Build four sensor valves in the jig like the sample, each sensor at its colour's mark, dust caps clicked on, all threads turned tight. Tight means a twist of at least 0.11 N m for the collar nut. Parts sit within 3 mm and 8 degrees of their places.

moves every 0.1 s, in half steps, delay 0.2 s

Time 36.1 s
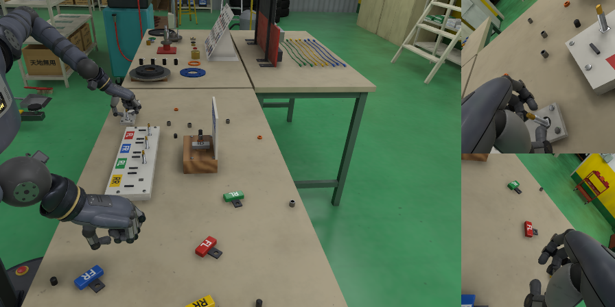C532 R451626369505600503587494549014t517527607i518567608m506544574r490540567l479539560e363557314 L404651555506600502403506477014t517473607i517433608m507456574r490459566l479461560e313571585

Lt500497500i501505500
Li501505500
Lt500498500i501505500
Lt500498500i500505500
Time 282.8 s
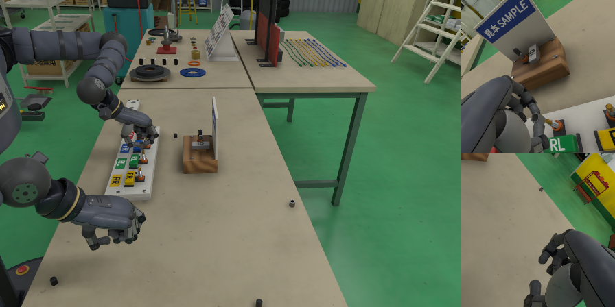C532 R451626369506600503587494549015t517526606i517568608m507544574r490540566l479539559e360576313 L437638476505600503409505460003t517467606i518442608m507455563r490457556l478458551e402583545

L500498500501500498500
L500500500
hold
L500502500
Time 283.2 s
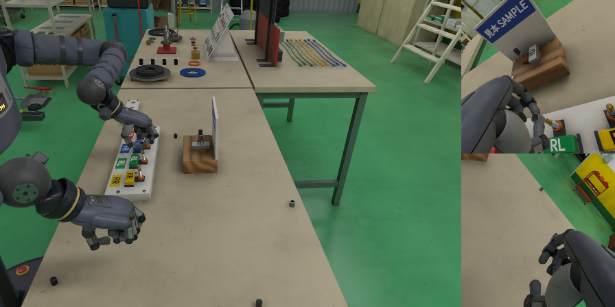C532 R451626369506600503587494549015t517526606i517568608m507544574r490540566l479539559e360577313 L437638477505600503409506460003t517467606i518442608m507455563r490457556l478458551e402588546

L502506497
L504512493498500499500
L503516495
L501518498
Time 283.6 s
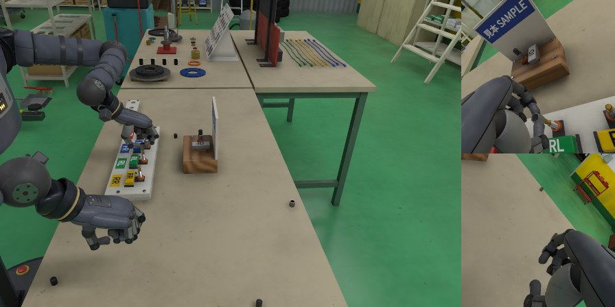C532 R451626369506600503587494549015t517526606i517568608m507544574r490540566l479539559e360577313 L437639476506600503409506460003t517467606i518442608m507455563r490457556l478458551e402588545

L500518500
L499520502
L499522502
L500520500
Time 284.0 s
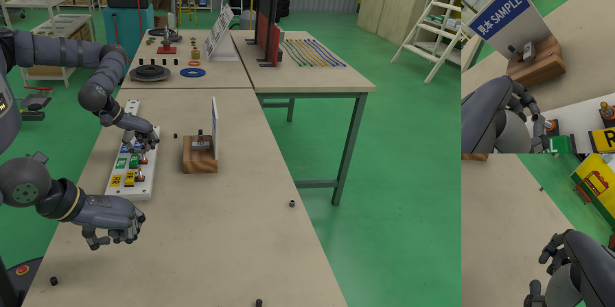C532 R451626369506600503587494549015t517526606i517568608m507544574r490540566l479539559e360577313 L438643476506600502409506460003t517467606i518442608m507455563r490457556l478458551e402591545

L500516500
L500512500
L500508500
hold
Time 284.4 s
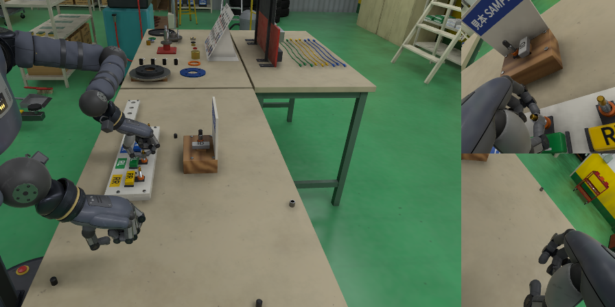C532 R451626369506600503587494549015t517526606i517568608m507544574r490540566l479539559e360577313 L438647476506600502409506460003t517467606i518442608m507455563r490457556l478458551e401594545

hold
L500502500502524501500
L500502500502550501500t501493497i502510495
L501502503500574500500i502511494
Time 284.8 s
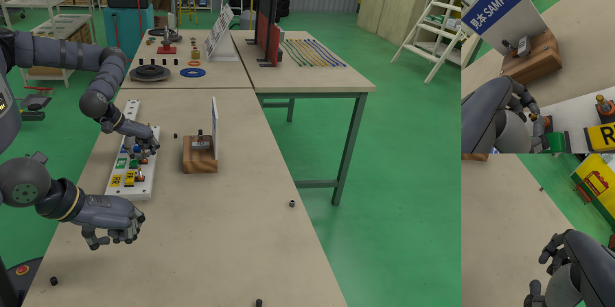C532 R451626369506600503587494549015t517526606i517568608m507544574r490540566l479539559e360577313 L438647475506600502406506466003t517466606i518442608m507455563r490457556l478458551e400593546

L503502502499592502500e451460576
L502502501499602502500t500492496
L502502501500602500500e458448554
L502502501500590500500
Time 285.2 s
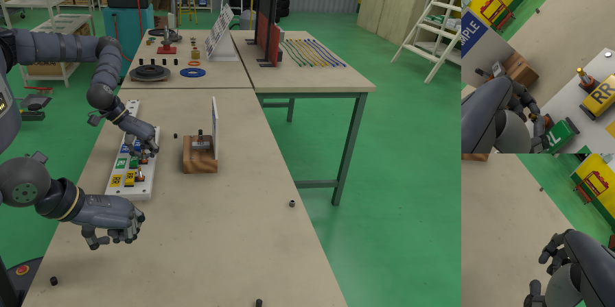C532 R450626369506600503587494549015t517526606i517568608m507544574r490540566l479539559e360576313 L438647475505600499404505527003t517467606i518442608m507455563r490457556l478458551e392585560

L500502500497578501500e494432513
L500502500497570501500
L502502501497558501500
L503502502500548500500
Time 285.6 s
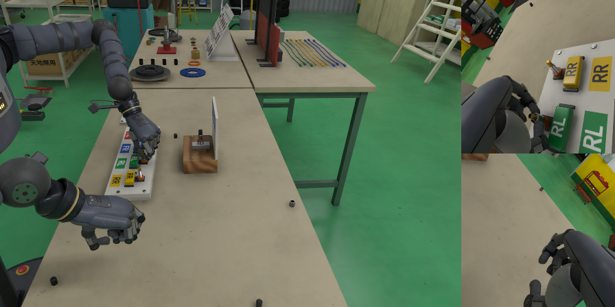C532 R450626369506600502587494549015t517526606i517568608m507544574r490540566l479539559e360576313 L438647475504600497431505573003t517467606i518442608m507455563r490457556l478458551e389575564

L503502502500544500500e505508496
L503502499500544500500e496560510
L502502501499554502500e493590507
L500502500499570502500e505596489
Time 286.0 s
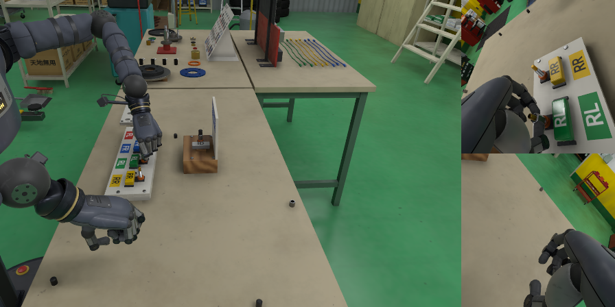C532 R450626369506600503587494549015t517526606i517568608m507544574r490540566l479539559e360576313 L438647475502600496465505593003t517467606i518442608m507455563r490457556l478458551e390572562

L501502498500582500500
L499502497500592500500
L499502497499600502500
L498502499499604502500e556512417
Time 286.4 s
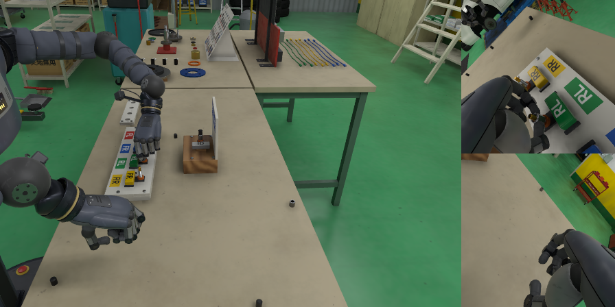C532 R450626369506600502587494549015t517526606i517568608m507544574r490540566l479539559e360577313 L438647475500600495512505599003t517467606i518442608m507455563r490457556l478458551e392585560

L498502499500604500500
L498502499502604501500e552488403
L498502499502604501500e550478399
L498502499502604501500
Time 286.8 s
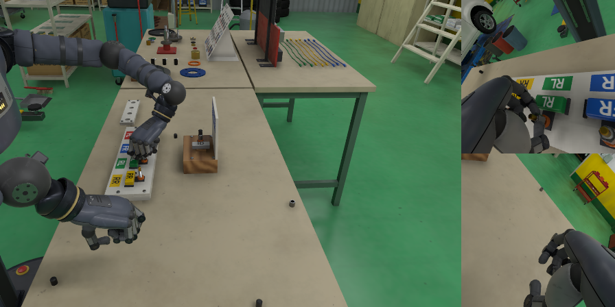C532 R451626369506600502587494549015t517526606i517568608m507544574r490540566l479539559e360576313 L438647474497600496577505564003t517467606i518442608m507455563r490457556l478458551e403588543

L500502500503604499500
L499500502503604499500e520484425
L499502502503600499500
L499502502503584499500
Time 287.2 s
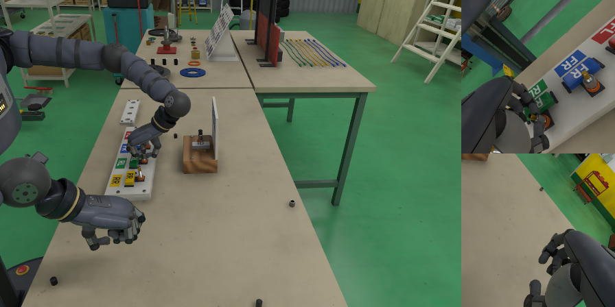C532 R451626369506600502587494549015t517526606i517568608m507544574r490540566l479539559e360577313 L437647474495600499600505494003t517467606i518442608m507455563r490457556l478458551e411585525

L500500500503564499500
L500500500502536501500
hold
hold
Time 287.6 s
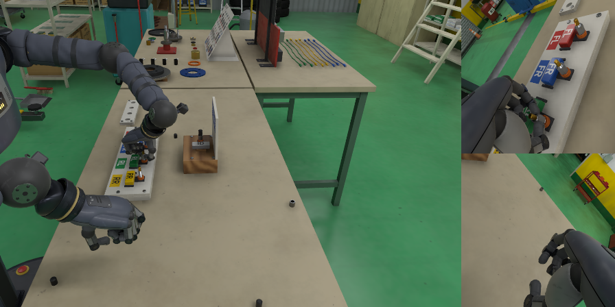C532 R451626369506600503587494549015t517526606i517568608m507544574r490540566l479539559e360576313 L437647475496600503582505442003t517467606i518442608m507455563r490457556l478458551e413582516

Lt501494497i502508496
L502502501501496498500t500498499i500503499
L502500501501476498500t500501500i500499500
L502500501500452500500t500503500i500498500
L503502499500428500500t500504502i500497500e494500525
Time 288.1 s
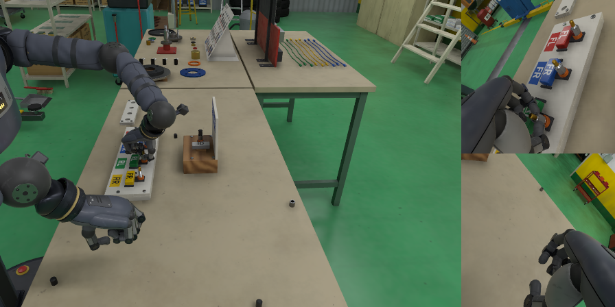C532 R451626369506600503587494549015t517526606i517568608m507544574r490540566l479539559e360576313 L437647475496600504581506442003t517467606i519442608m507455563r490457556l478458551e413582515

L503502499500408500500t500505501i500496500e490494543
L502498501498398499500t500503500i499494500m500501505r500502504l500501501
L502498501498396499500t500501499m500502507r500501504l501502505e480510579
L502500501498396499500i499498499m500501509r500502507l500501504
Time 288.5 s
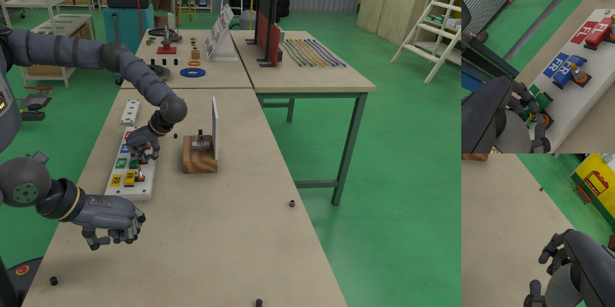C532 R451626369506600503587494549015t517526606i517568608m507544574r490540566l479539559e360576313 L437648474495600502599505487009t517471608i518438608m507455563r490457556l478458551e412583520

L502500501498396499500l500501503
L501498503497396501500m500499504r500500504l500500502
L501498503497396501500r500500502
L501500503498396499500r500500502l500500502e442492591
